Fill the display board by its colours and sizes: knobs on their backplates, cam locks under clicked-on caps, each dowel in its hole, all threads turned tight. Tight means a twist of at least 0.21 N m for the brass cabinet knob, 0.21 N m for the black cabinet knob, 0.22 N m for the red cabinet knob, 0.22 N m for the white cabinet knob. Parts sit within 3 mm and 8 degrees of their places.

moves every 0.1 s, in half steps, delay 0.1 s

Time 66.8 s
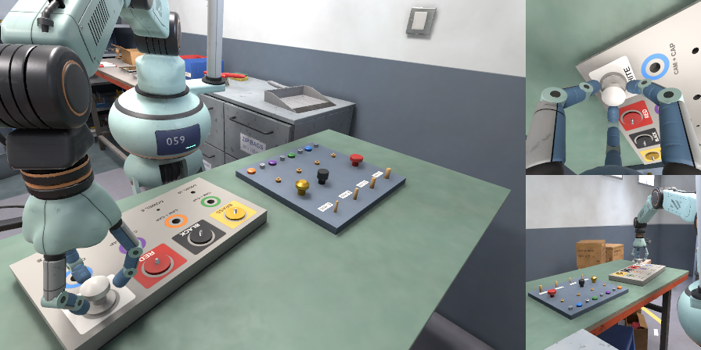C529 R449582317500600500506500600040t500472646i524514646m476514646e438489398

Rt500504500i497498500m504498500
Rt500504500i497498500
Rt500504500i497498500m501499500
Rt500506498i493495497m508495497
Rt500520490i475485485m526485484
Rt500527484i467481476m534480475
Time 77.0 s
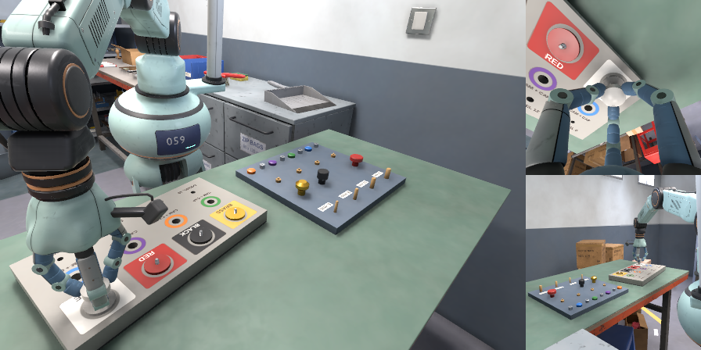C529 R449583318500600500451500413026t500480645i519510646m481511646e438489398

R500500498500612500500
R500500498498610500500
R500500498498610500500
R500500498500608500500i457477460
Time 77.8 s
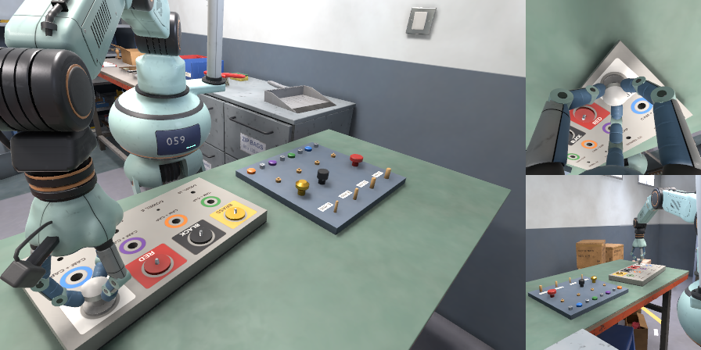C529 R450583318500600501413500550026t500480645i523506646m487515645e439489398

R496498496500504500500
Ri451485460m532467465
R496500498500500500500t501527485i458484469m530474473
R496500498500488500500t500510496i484495494m511490494
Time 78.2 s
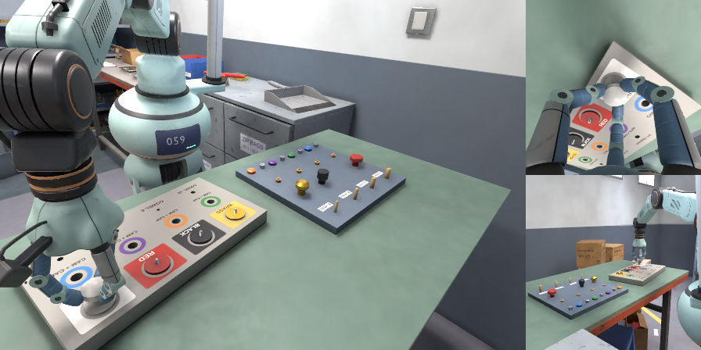C529 R450583318500600500417500556026t500480645i523506646m487516645e439489398

R496500498500478500500t500499500i501500500m500501500
R496500498500482500500t500497500i503501500m499502500
R498498498t500496499i505502500m498503499
R498480500t500489500i509508500m489504500
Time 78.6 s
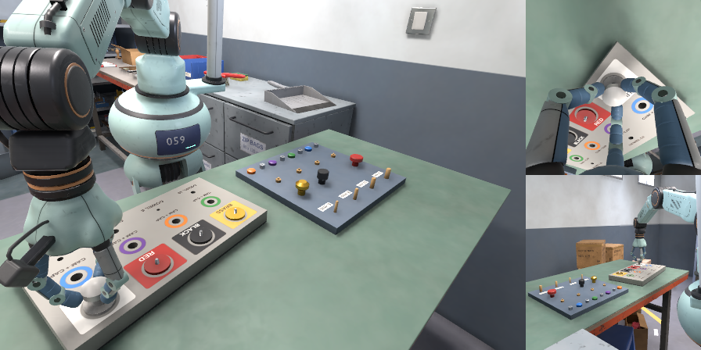C529 R449582317500600500412500547031t500477646i524507646m483517646e439488398

R500456504502496500500t500489501i506509501m487503500
R513432515502476500500t500493501i503507500m489499501
R529420528500454500500i500504500m495498501
R546430548500444500500i499502500
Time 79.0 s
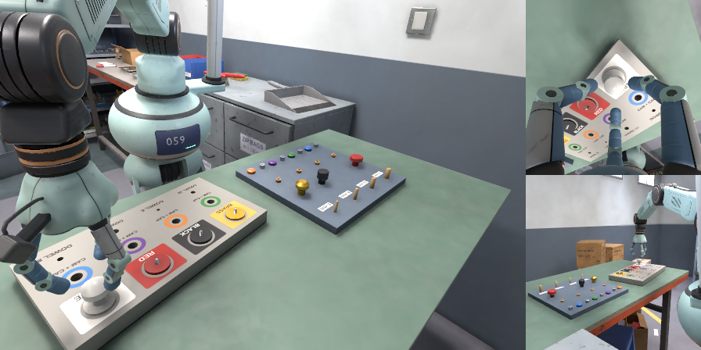C529 R450576318500600500410500543051t500467646i530514647m473520646e439483400

R564448565500442502500m500499500
R573466574502444502500
R575480576502444500500
R575490576502444500500
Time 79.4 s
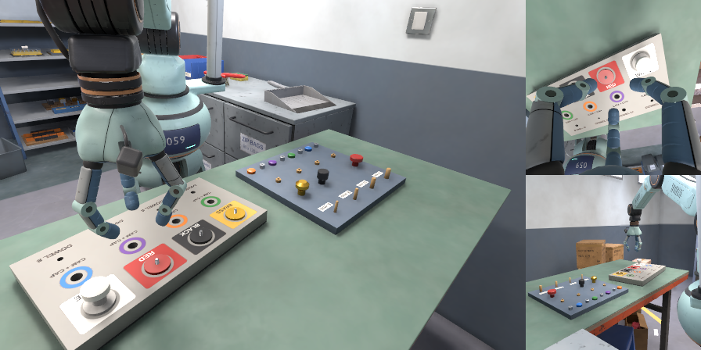C529 R463561332500600500400500498052t500466646i530517647m470518647e445466410

R577496580502442500500
R579500579502444500500
R579500579500444500500
R577500578500444500500
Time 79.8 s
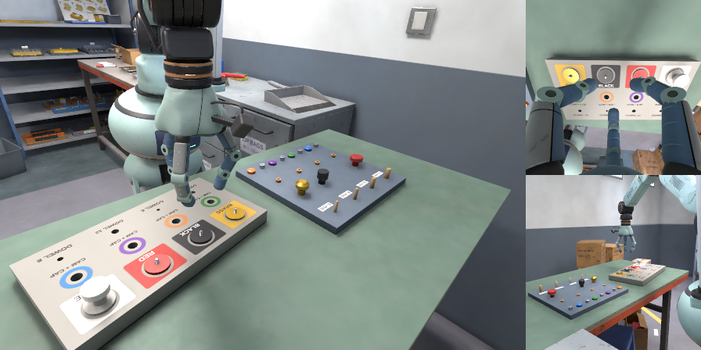C529 R480560349500600500410500456052t500466646i529517647m470518647e452456420

R575500578502444500500
R577500578502444500500
R577500578502444500500
R577500578502444500500
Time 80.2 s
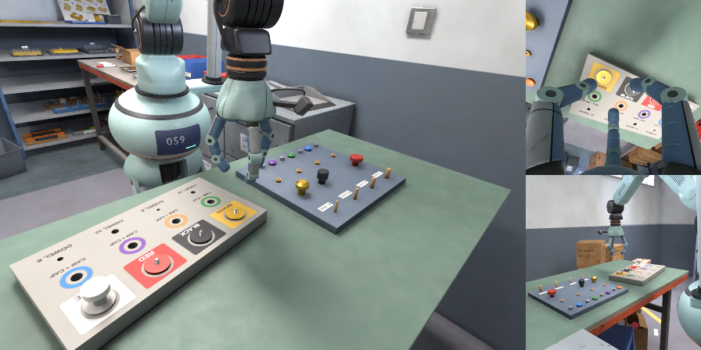C529 R495560364500600499433499425052t500466646i529517647m470518647e459450429

R577500576502444500500
R577500580500442500500
R577500578500444498500
R577500580502444498500
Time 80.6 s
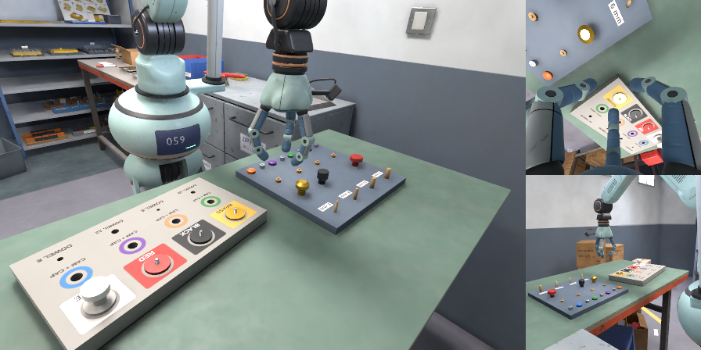C529 R514560383499600499477499403052t500466646i529517647m470518647e466448437

R577502578502446500500
R577506578500444500500
R577508576500444500500
R575510576502444500500
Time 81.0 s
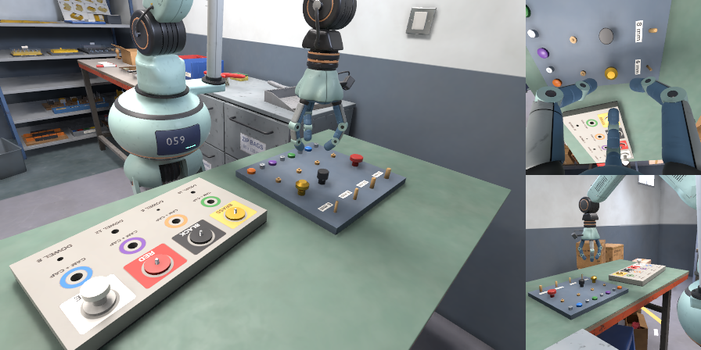C529 R531561401500600499520499402052t500466646i529517647m470518647e473448444

R575514578502444500500
R577518578500444500500
R577524578500444500500
R573528574502444500500
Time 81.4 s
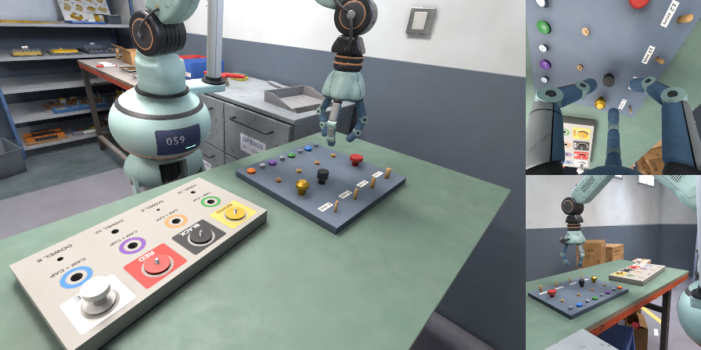C529 R545563416499600500555500416052t500466646i529517647m470517647e483452450

R573534572502444498500
R566546568500446498500
R560554561500446500500
R542554541500450500500
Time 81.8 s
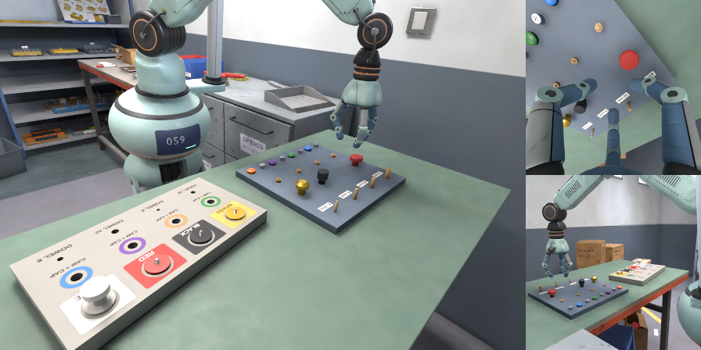C529 R563572434500600500587500451052t500466646i529517647m470517647e494461456

R520544520502460498500
R507524507502478498500
hold
R500502500
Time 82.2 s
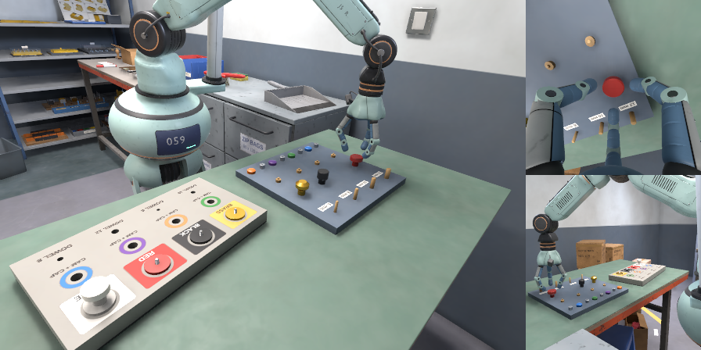C529 R569581440500600500598500479052t500466646i529517647m470517647e500468458

hold
R500502500500500500500t500504500i496498500m504497500
R500510498
R498520498t500504500i496497500m504497500
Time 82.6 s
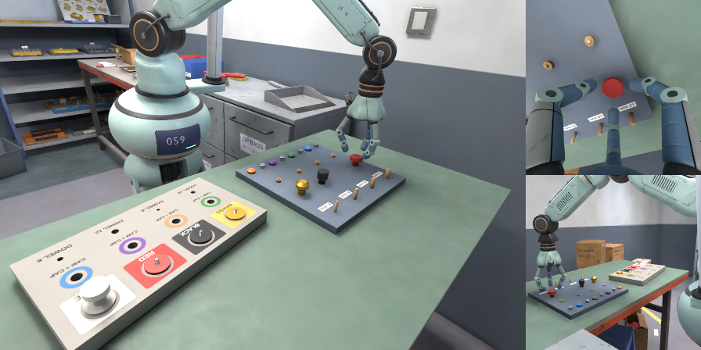C529 R569581440500600500598500479050t500467646i529517647m471517647e500469458

R500524498t500504500i496497500m504498500
R500522500t500504500i496497500m504498500
R500514500t500504500i495498500m504498500
R500508500t500504500i495498500m504498500
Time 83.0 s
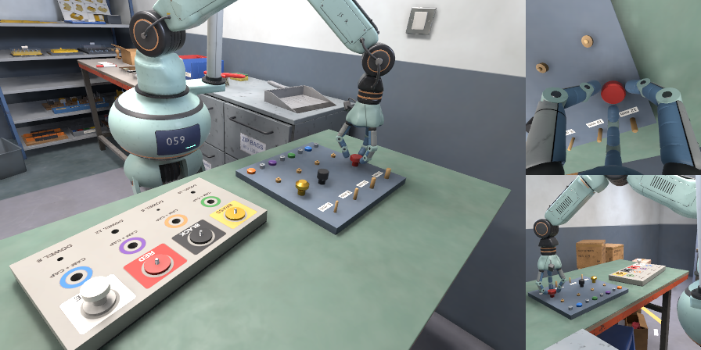C529 R569586440500600500598500479039t500473646i524513647m476514647e501471458

Rt500504500i495498500m504498500
Rt500499500i499500500m501500500
Rt500513494i481489490m518490491
R498498500t500528485i466480475m534480476
R496480496t500536476i457476460m543476461
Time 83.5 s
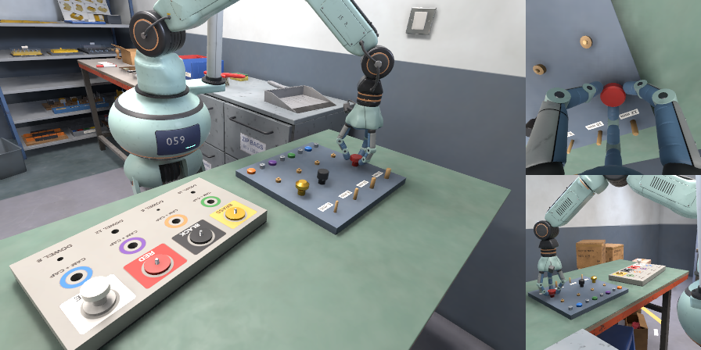C529 R569587440500600500598500479031t500476646i520511647m479512646e501472458

R489460489500498500500t500531482i462479469m538479470
R465454467500486500500t500525487i468482477m532482477
R443454445500474500500t500526486i466480475m534480475
R430462430500468500500t500529483i463478470m537478470
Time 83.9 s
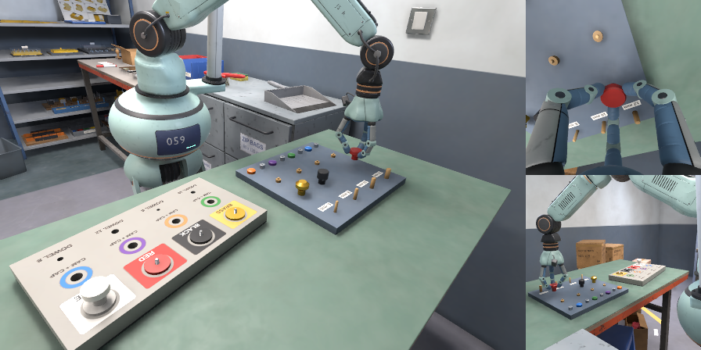C529 R565580437500600500599500484028t500478645i519511646m480511646e497466456

R423470424500466502500t500532480i460477465m540477465
R423480424500466502500t500534478i458476462m542476462
R423486424498468502500
R421490423498468502500
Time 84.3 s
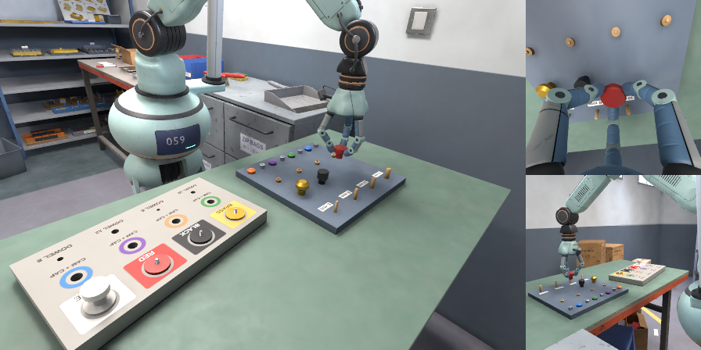C529 R549573421500600501600499509028t500478645i519511646m480511646e487457449

R421492423500466500500
R423496424500468500500
R421498423498468502500
R421500423498466502500
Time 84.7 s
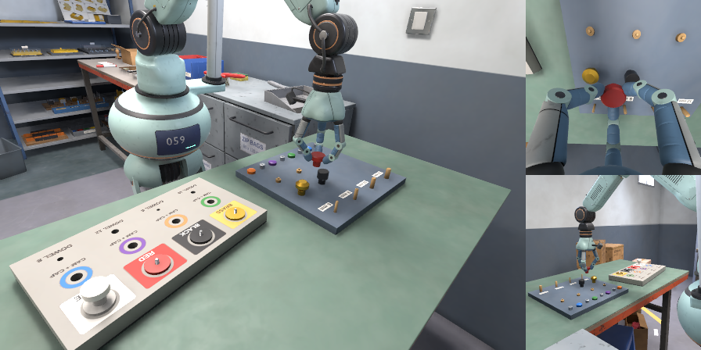C529 R532571404501600500594499533028t500478645i519511646m480511646e477453442

R421500423500466502500
R421500423500466502500
R423500422498468500500
R421500423498468500500
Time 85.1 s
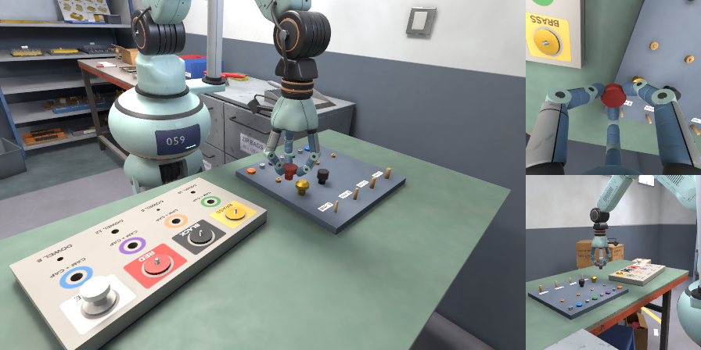C529 R515572387500600501583499556028t500478645i519511646m480511646e469452435

R421502423498466502500
R421504423498466502500
R421504423500468500500
R421504423500468500500
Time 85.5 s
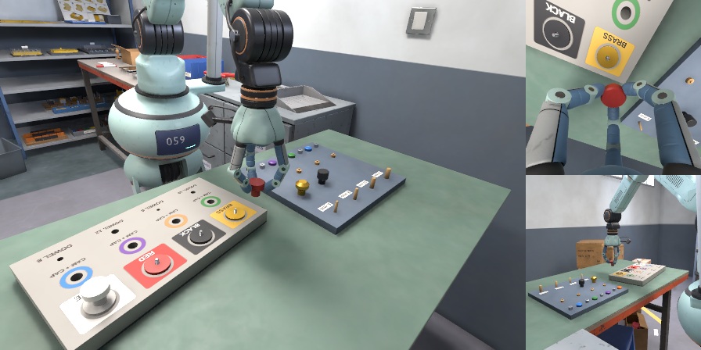C529 R497572369500600500567500575028t500478645i519511646m480511646e462454427

R423506424498466502500
R423508424498466502500
R421512425500466502500
R423514426500468500500
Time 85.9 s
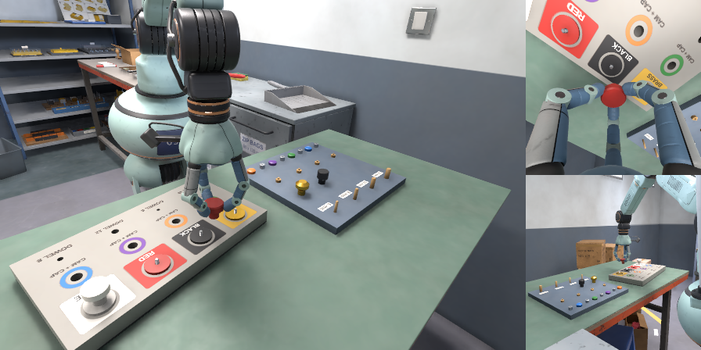C529 R480573352500600500546500589028t500478645i519511646m480511646e454460418

R428516430498468500500
R445520445498472500500
R465520465498478500500
R482512483498486502500
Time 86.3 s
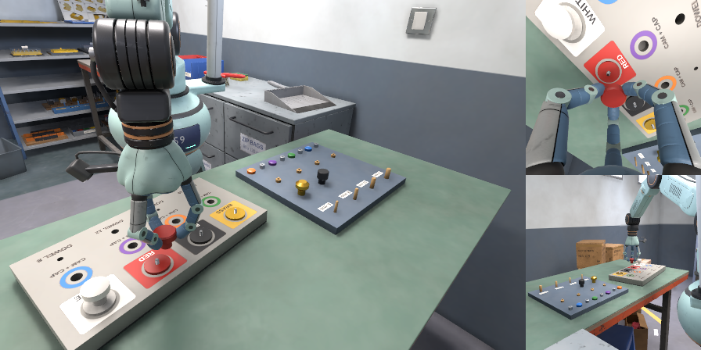C529 R465577337501600501523499597028t500478645i519511646m480511646e447469409

Rt500528483i462479469m538479469
Rt500523488i468482477m533482477
hold
R500500500
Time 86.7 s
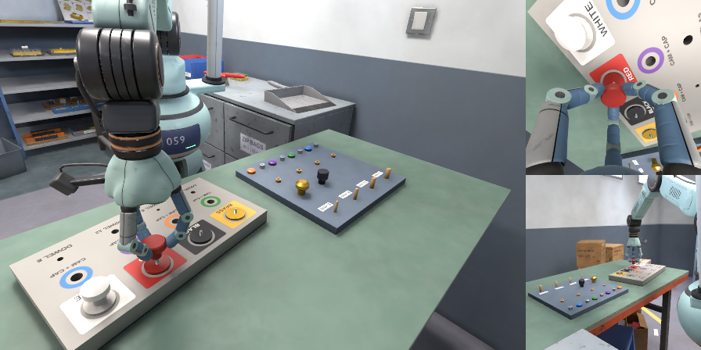C529 R463579335500600500517500598028t500478645i519511646m480512646e446471408

R500504500
R500506500
R500510500
R500512500
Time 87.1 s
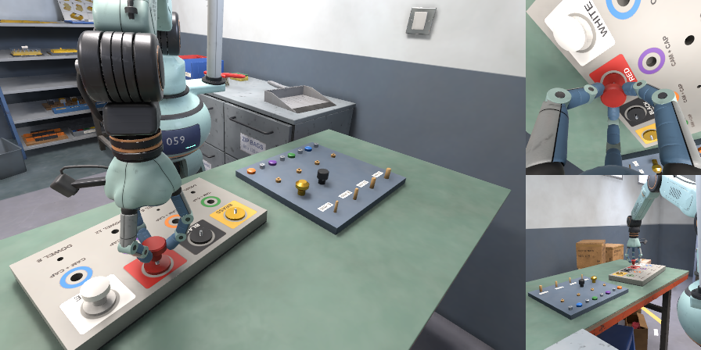C529 R463580335500600500517500598029t500478645i519511646m480512646e446471407

R500510500
R500508500500506498500t500525487i465481474m535481474
R498506500500536498500t500524488i467482476m533482476
R498502500500568500500
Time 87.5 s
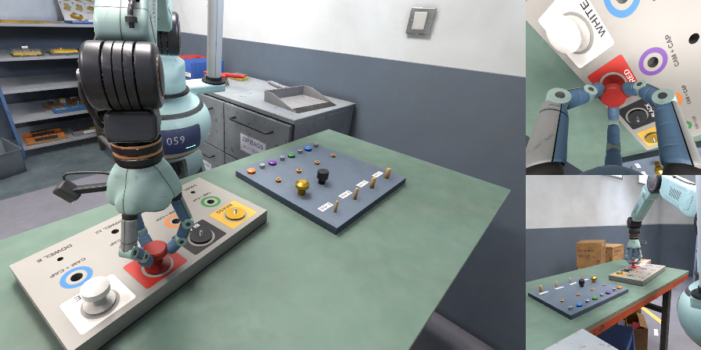C529 R463582335500600500523500597029t500478645i519511646m481512646e446472407

R500502500500592500500t500527485i464480472m536480472
R500502500500606500500t500531482i460479467m539478467
R498502500500610500500t500534479i457477462m542476462
R500502500500610500500
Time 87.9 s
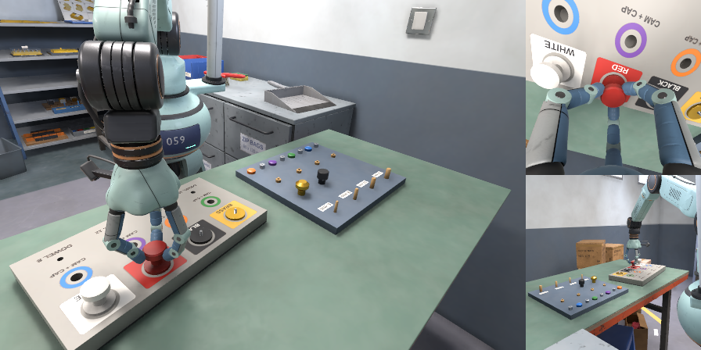C529 R463582335500600500581500558028t500478645i519511646m481512646e446472407

R500500502498612500500t500533479
R500500502498612500500
R500502502500610498500
R500502502500612498500
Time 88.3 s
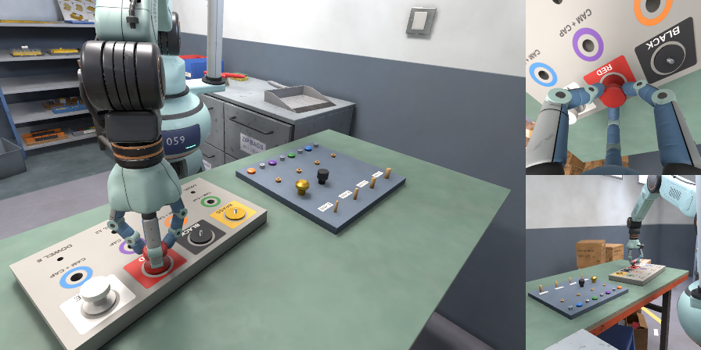C529 R463582335500600500598500478028t500478645i519511646m481512646e446472407

R500500500500612500500
R502500500500612500500
R502500500500612500500
R502500500500612498500
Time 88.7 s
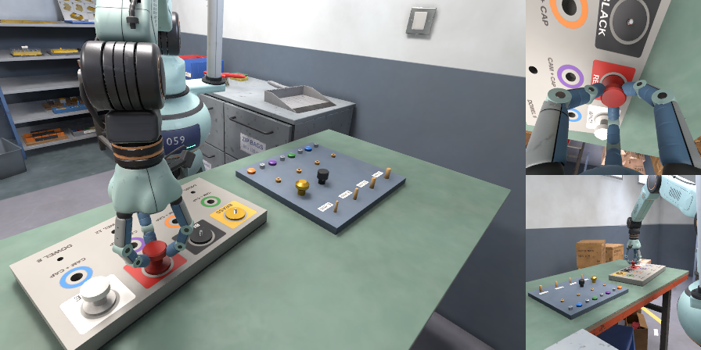C529 R463582335500600500548500412028t500478645i519511646m481512646e446472407

R502502500500612498500
R502502500500612500500
R502500500500612500500
R502500500500612500500
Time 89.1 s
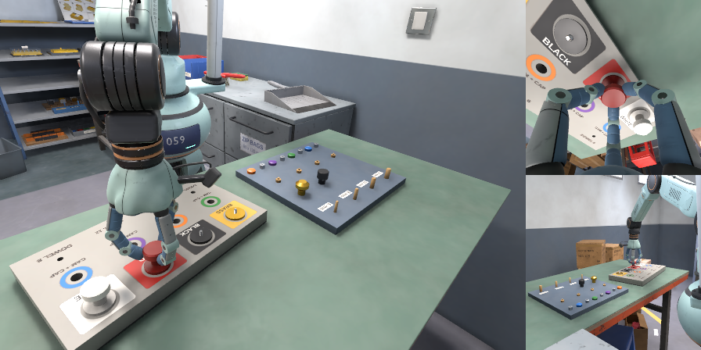C529 R463582335500600500466500406028t500478645i519511646m481512646e446472407

R502500498500612500500
R502500498498612498500
R502500498498610498500
R500502498500612500500
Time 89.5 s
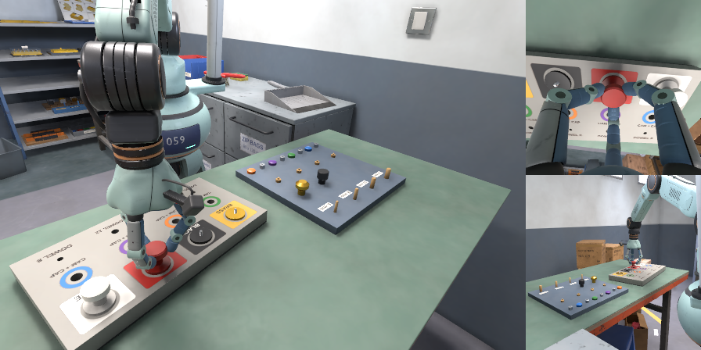C529 R463582335500600500407500463028t500479645i519511646m481512646e446472407

R500500498500614500500
R500500498498612498500
R500500498498614498500
R500500498500608500500
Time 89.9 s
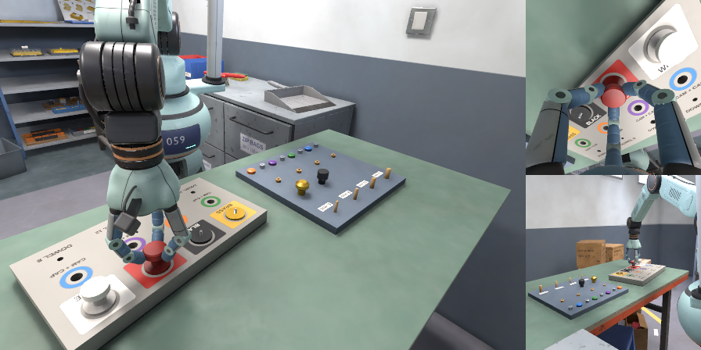C529 R463582335500600500411500545028t500478645i519511646m481512646e446472407

R500500498500600500500
R500500498498582500500
R500500498498550500500
hold
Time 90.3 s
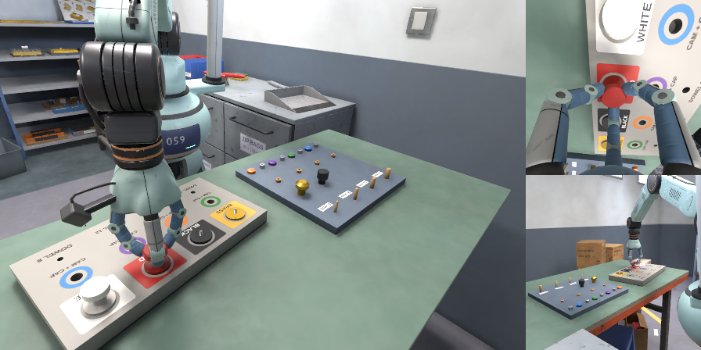C529 R463582335500600500459500591028t500478645i519511646m481512646e446473407

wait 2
Rt500518492i474487485m525486485
R500498498t500501500i499500500m501500500
Rt500498500i501501500m499501500
R500500500500494500500t500496500i503501500m497501500
